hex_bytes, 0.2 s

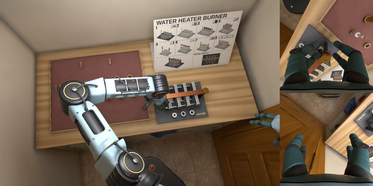R 515 835 110, 0 100 0, -74 0 67, 112, tips 19 -66 131, 19 66 131, -19 66 131, -19 -66 131. L 73 951 261, 0 100 0, -75 0 66, 34, tips 19 26 131, 19 -25 131, -19 -29 132, -19 26 131. Base. Camera 1077, 0 95 30, 100 0 0

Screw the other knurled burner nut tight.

8068027FD8008008000008008008008008008008008008008008008006A475D7FF800800800B0F8008008008008008008008037F88008008007FB802804
